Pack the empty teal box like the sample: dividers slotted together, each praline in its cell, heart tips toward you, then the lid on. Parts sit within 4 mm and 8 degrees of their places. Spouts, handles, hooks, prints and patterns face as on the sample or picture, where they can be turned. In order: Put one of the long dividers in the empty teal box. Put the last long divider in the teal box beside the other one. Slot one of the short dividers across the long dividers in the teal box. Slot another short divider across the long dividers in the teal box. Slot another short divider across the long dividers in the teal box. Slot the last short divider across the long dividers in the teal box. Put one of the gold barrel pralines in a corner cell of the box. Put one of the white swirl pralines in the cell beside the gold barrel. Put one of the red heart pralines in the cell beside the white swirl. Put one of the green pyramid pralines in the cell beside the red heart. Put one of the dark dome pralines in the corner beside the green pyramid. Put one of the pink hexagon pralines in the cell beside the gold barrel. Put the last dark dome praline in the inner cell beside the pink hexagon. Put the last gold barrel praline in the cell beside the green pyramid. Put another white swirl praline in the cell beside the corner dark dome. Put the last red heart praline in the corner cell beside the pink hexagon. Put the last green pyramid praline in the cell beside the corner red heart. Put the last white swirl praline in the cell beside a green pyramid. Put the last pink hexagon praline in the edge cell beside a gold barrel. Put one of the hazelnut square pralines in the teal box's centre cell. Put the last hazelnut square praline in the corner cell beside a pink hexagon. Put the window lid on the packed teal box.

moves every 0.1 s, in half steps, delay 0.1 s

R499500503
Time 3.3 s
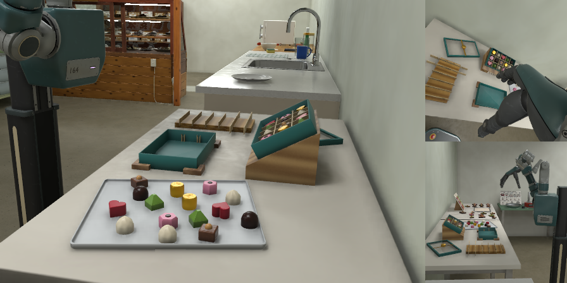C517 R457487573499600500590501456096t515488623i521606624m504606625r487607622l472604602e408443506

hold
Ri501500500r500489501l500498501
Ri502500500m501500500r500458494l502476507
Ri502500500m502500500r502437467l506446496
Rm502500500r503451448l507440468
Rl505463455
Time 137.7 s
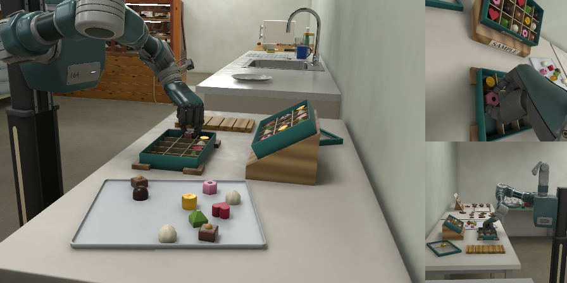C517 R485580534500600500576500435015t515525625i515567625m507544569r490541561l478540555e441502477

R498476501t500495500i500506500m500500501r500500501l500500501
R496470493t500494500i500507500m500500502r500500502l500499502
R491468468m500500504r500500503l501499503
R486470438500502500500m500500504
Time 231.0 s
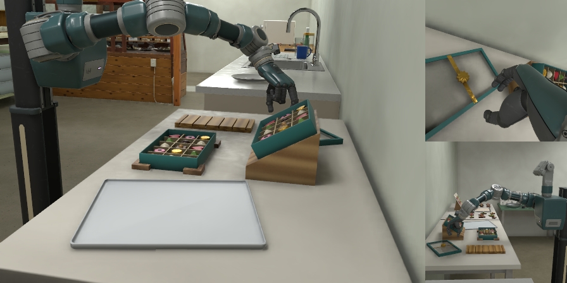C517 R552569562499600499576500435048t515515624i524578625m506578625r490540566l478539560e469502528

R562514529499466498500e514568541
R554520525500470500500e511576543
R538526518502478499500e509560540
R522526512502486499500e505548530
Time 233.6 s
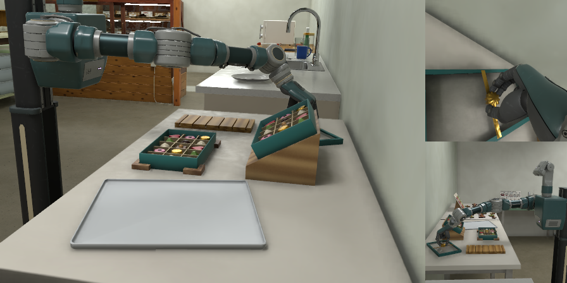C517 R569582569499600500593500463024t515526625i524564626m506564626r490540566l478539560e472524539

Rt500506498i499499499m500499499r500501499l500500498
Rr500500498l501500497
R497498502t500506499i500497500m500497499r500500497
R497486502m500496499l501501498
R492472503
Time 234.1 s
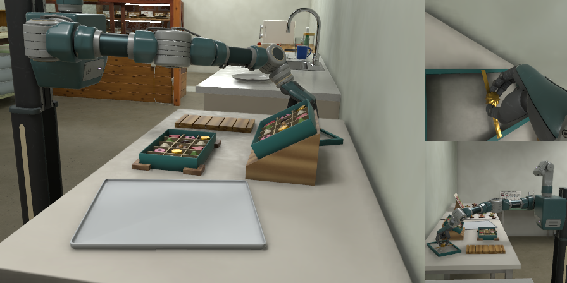C517 R569582569499600500593500463023t515527624i523565625m506565625r491540564l479539558e472524539

R474460507500502500500r499501498l500501498
R449456514500504500500
R423460521500508500500e491456439
R404466524500510500500e491458442
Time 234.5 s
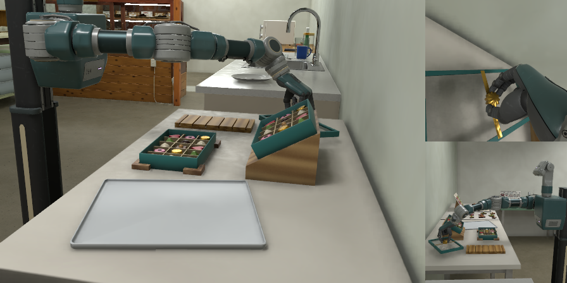C517 R564576570500600500592500461023t515526624i524564626m506564625r490541561l479540555e472519533

R394474523500510500500e487464444
R390478518501510502500e487470451
R391480511501512502500
R389484505499514503500
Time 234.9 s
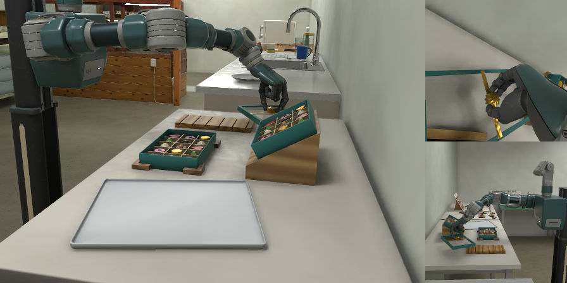C517 R547570574501600500590499456023t515526624i524564626m506564625r490541561l479540555e469511521

R389486498499514503500
R390488488499514503500
R393488474501514502500
R397490462501514502500
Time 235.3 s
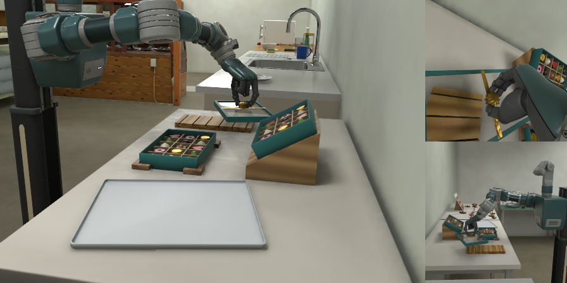C517 R522566573500600500585500447023t515526624i524564626m506564625r490541561l479540555e466506512

R404492450499516503500
R410494439499516503500
R418496429498516501500
R426498419498514501500
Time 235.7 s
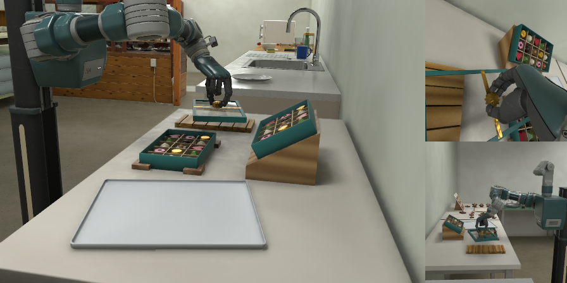C517 R502565563500600500579500438023t515526624i524564626m506564625r490541561l479540555e460504500

R436500413499514503500
R446502406501514502500
R456504402500514500500
R461504399498512501500
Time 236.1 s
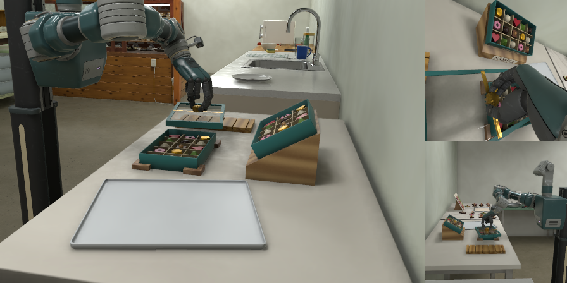C517 R489565545500600500572500431023t515526624i524564626m506564625r490541561l479540555e449504484

R467506397498512501500
R473508399498510501500
R479512409498508501500
R486516423498508501500t501506499i499497499m500497499
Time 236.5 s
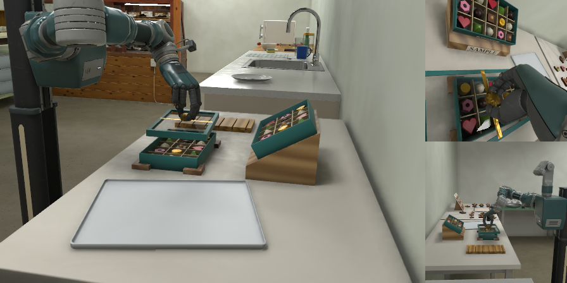C517 R482566523500600500566500425023t515526624i524564626m506564625r490541561l479540555e431507468

R493522452
R496522479500502500500
R498514497
R498504501
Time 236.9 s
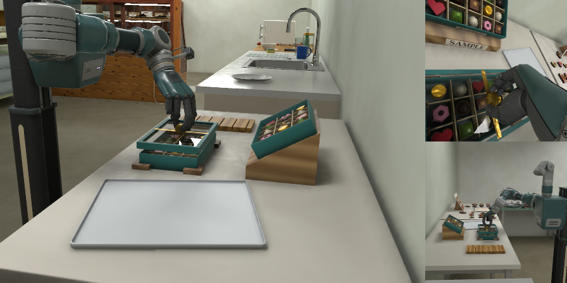C517 R480570512499600500563500422023t516526624i524564626m506564625r490541561l479540555e420511463

hold
hold
R499502503497500499500
R499506503
R499508503
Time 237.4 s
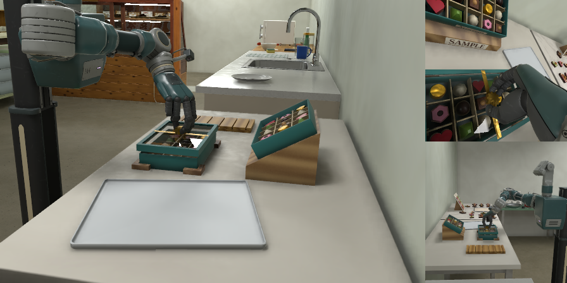C517 R480571512500600500563500422023t516526625i524564626m506564625r490541561l479540555e420512462

R498510501
R498512501
R499512503
hold
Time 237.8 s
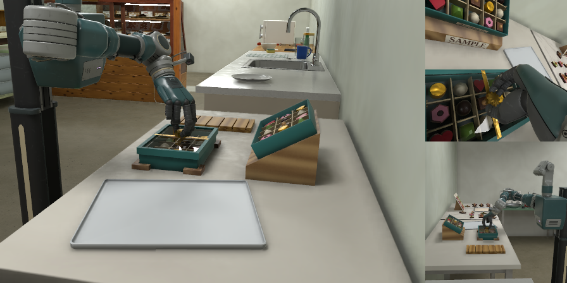C517 R480574511500600499563499422023t516526625i524564626m506564625r490541561l479540555e421513463

R498502504
hold
hold
R498502501
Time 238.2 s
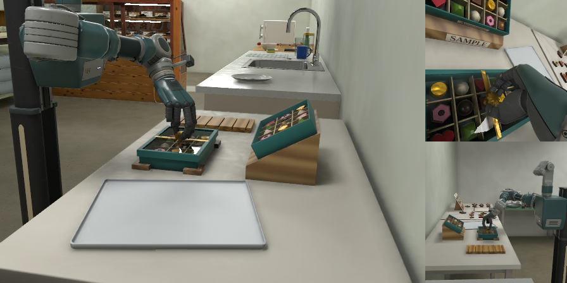C517 R480575512500600499563499422023t516526625i524564626m506564625r490541561l479540555e421513463

R498506501
R498508501
R499506503e496496498
R499506503
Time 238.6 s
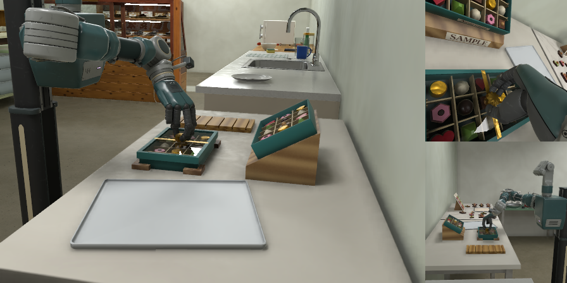C517 R480576511500600499563499422023t516526625i524564626m506564625r490541561l479540555e421514463

R499506503
R499506503
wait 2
R498502504t500503500i500499500m500499500
R498498504t501500500i500500501m500500501
Rt500499500i500501500m500501500
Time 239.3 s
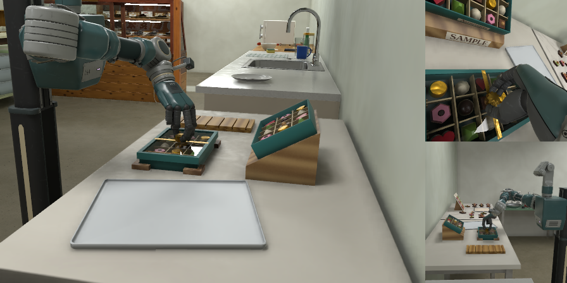C517 R480576511500600499563499422022t515526624i524563625m506564625r490541561l479540555e421513463

Rt500498500i500502500m500502500
R497498502t500498499i500502499m500503499
R498494501t500497500i500503500m500503500
R499480503499506498500t500493500i500509500m500509500r500500502l500500502
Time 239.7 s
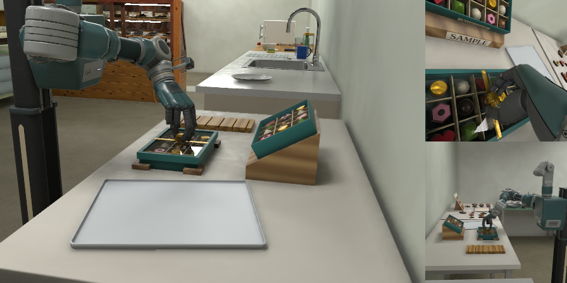C517 R480576511500600499563499422028t515524624i524566625m506567625r490541561l479540555e421513463

R499466503499512498500i500510500m500509500l500499503
R499452503500518500500t500496500r500499503
R499446503500522500500r500500502l500499502
R498442504500524500500r500500502
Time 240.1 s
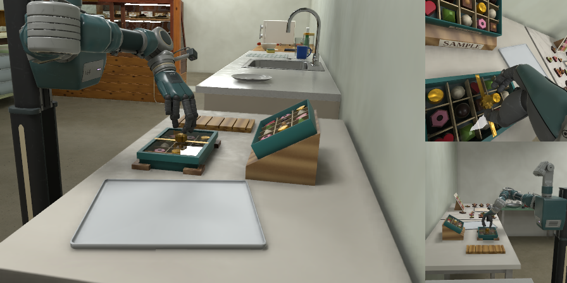C517 R480570511500600499557499418043t515518624i524575625m506575625r490540563l478540558e422510464

R499442503500522500500r500500502l501500501e510462512
R498448501500520500500l501500501e506452513
R498458501500516500500e501452513
R497476502500510500500
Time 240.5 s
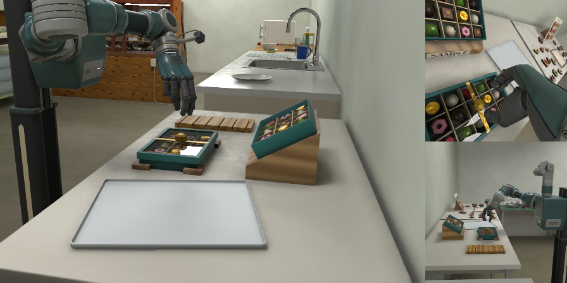C517 R480558512500600499542499409044t515517624i524576625m506576625r490540566l479539559e425503466

hold
hold
R499500503
hold
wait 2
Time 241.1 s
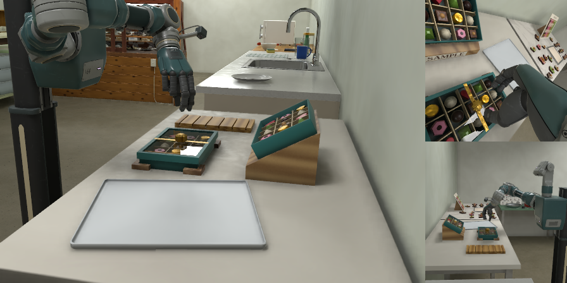C517 R480556512500600499540499408044t515517624i524576625m506576625r490540566l479539559e425499467

R500500504
hold
hold
hold
hold
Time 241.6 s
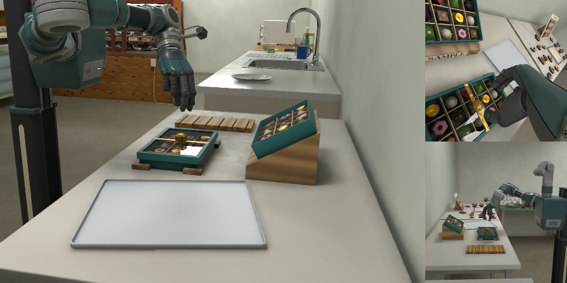C517 R481556512500600499540499408044t515517624i524576625m506576625r490540566l479539559e425499468

hold
hold
hold
hold
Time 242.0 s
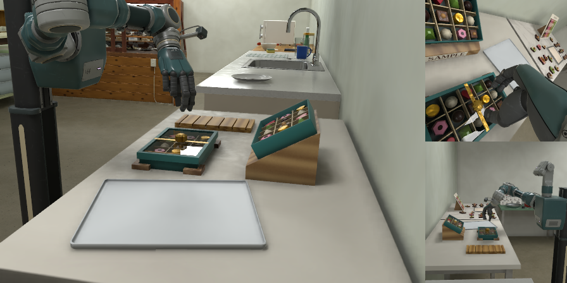C517 R481556512500600499540499408044t515517624i524576625m506576625r490540566l479539559e425499468

hold
hold
hold
hold
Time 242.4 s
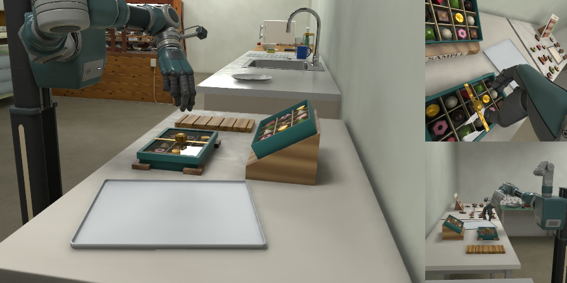C517 R481556512500600499540499408044t515517624i524576625m506576625r490540566l479539559e425499468

done
